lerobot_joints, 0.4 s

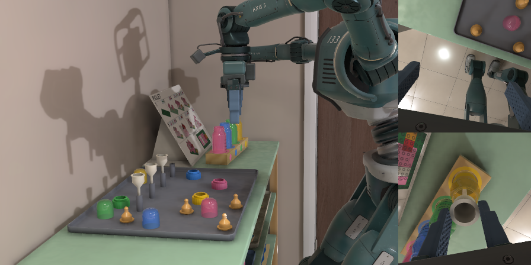R joints 92 74 -95 47 -87 88 -152, 413 -677 186, 0 0 -100, -83 -56 0, 35. L joints -31 123 39 121 116 -79 48, 367 273 294, 0 0 -100, 0 -100 0, 110. Torso joints 387. Base. Camera 314 1415 468, 12 -98 -19, -99 -11 -3
{"right_j1.pos": 92.0, "right_j2.pos": 74.0, "right_j3.pos": -95.4, "right_j4.pos": 46.8, "right_j5.pos": -87.1, "right_j6.pos": 87.7, "right_j7.pos": -151.6, "right_grip.pos": 32, "left_j1.pos": -30.5, "left_j2.pos": 123.2, "left_j3.pos": 39.3, "left_j4.pos": 121.2, "left_j5.pos": 116.4, "left_j6.pos": -79.0, "left_j7.pos": 48.1, "left_grip.pos": 100, "t1.pos": 387.4, "forward.pos": 0.0, "left.pos": 0.0, "turn_left.pos": 0.0}

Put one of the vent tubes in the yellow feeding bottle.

{"right_j1.pos": 85.9, "right_j2.pos": 73.4, "right_j3.pos": -95.8, "right_j4.pos": 46.0, "right_j5.pos": -83.8, "right_j6.pos": 81.8, "right_j7.pos": -152.0, "right_grip.pos": 30, "left_j1.pos": -30.6, "left_j2.pos": 123.3, "left_j3.pos": 39.3, "left_j4.pos": 121.1, "left_j5.pos": 116.4, "left_j6.pos": -79.0, "left_j7.pos": 48.1, "left_grip.pos": 100, "t1.pos": 387.5, "forward.pos": 0.1, "left.pos": 0.0, "turn_left.pos": 0.0}
